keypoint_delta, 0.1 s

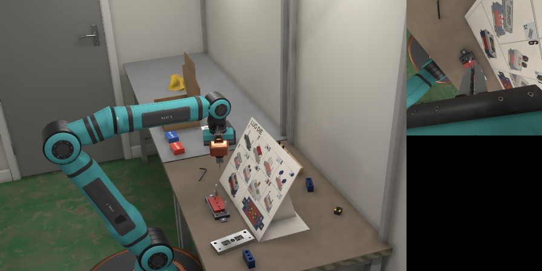R 1 937 1620, 0 100 1, 100 0 0, 5. Base. Camera 1108, -3 46 89, 100 6 0

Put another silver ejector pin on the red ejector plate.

R485538446504501496495500496 B500500500
